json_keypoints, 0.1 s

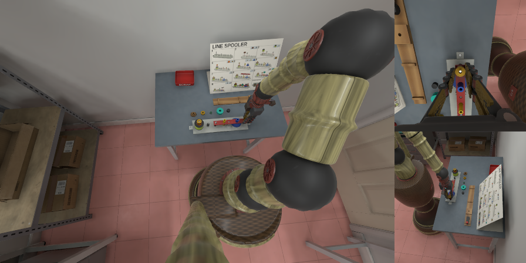R 421 -118 72, 0 0 -100, -100 -7 0, 26. Camera 32 188 904, 36 -2 -93, -4 -100 0
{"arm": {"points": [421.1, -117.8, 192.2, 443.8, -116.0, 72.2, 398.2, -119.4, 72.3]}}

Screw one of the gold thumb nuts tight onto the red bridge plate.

{"arm": {"points": [421.2, -117.6, 191.9, 437.4, -125.2, 71.9, 404.8, -109.8, 72.0]}}
